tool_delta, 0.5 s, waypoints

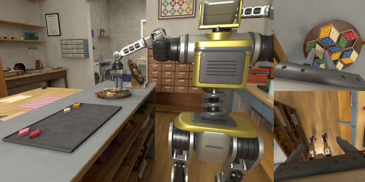R 515 18 1045, 0 100 0, 96 0 -29, 110. L -125 245 1130, 0 100 0, -77 0 63, 29. Base. Camera 313, 0 24 97, 100 1 0

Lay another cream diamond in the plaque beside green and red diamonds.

R500500500 L501500507500500500491 B500500500
